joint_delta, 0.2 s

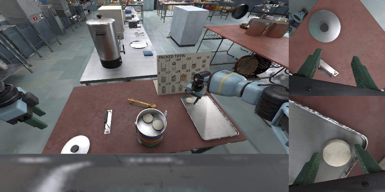R joints 94 36 -103 59 -88 68 -114, 585 -339 27, 0 0 -100, 68 74 0, 68. L joints 123 89 -99 131 97 -97 -8, 311 399 247, 0 0 -100, 77 64 0, 60. Torso joints 486. Base. Head 0 49. Camera 132 0 586, 66 0 -75, 0 -100 0

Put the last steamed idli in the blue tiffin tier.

R500500500500500500500498 B500500500 E500500
